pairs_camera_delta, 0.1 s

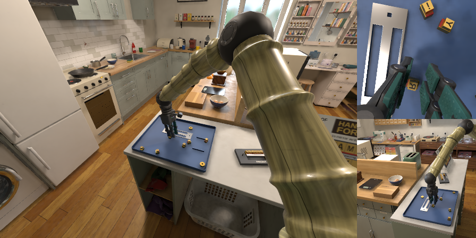R -38 86 858, 17 85 50, -48 52 -71, 24. Base. Camera 1506, 0 -81 -59

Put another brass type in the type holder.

position x=+0 y=+8 z=+6 rotation rx=+0.1 ry=+0.0 rz=+0.0 | base forward=+0 left=+0 turn_left=+0.0
